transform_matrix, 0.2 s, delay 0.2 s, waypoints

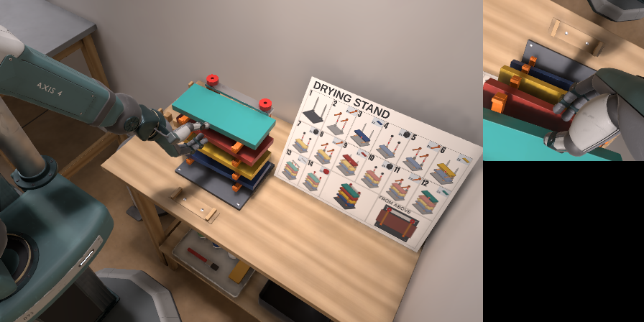R 166 468 224, 28 92 -27, -19 -22 -96, 27, tips 15 25 125, 24 68 125, 6 68 125. Base. Camera 568 31 874, -34 51 -79, 83 56 1
matrix: 0.940 -0.192 0.281 0.166 -0.321 -0.225 0.920 0.468 -0.113 -0.955 -0.273 0.224; gripper: 0.027; thumb: 0.015 0.025 0.125; index: 0.024 0.068 0.125; middle: 0.006 0.068 0.125
base: 0.000 0.000 0.000

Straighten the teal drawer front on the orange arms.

matrix: 0.940 -0.190 0.283 0.168 -0.322 -0.224 0.920 0.474 -0.111 -0.956 -0.271 0.226; thumb: 0.015 0.026 0.125; index: 0.024 0.067 0.125; middle: 0.007 0.068 0.125
